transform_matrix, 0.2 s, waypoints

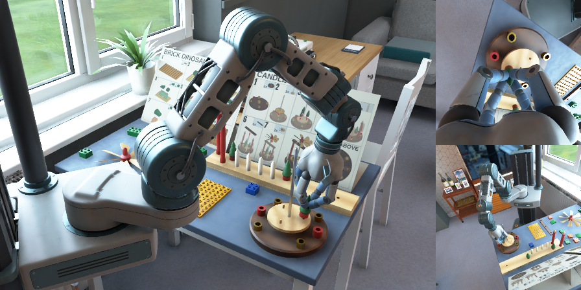R 554 -61 110, -10 10 -99, -27 95 12, 9, tips 0 -11 156, 15 0 156, 0 17 157, -13 0 156. Base. Camera 13 -764 757, 33 80 -50, 92 -38 0
matrix: -0.956 -0.275 -0.098 0.554 -0.284 0.954 0.099 -0.061 0.067 0.123 -0.990 0.110; gripper: 0.009; thumb: 0.000 -0.011 0.156; index: 0.015 0.000 0.156; middle: 0.000 0.017 0.157; ring: -0.013 0.000 0.156
base: 0.000 0.000 0.000

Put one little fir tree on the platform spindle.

matrix: -0.957 -0.274 -0.097 0.556 -0.284 0.954 0.099 -0.060 0.065 0.122 -0.990 0.105; gripper: 0.000; thumb: 0.000 -0.003 0.151; index: -0.001 0.003 0.147; middle: 0.000 -0.002 0.147; ring: -0.002 0.003 0.150
